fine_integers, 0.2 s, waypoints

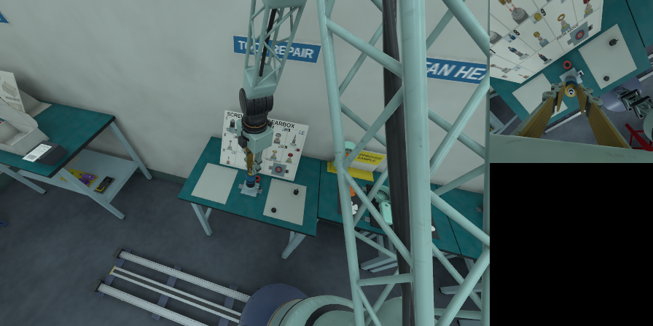R 541 347 185, 0 0 -100, -63 -77 0, 33. Camera 52 232 864, 58 18 -79, 29 -96 0
54108,34693,18542,29554,-10546,16,3278

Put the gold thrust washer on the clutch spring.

54107,34692,18042,29566,-10549,31,2837
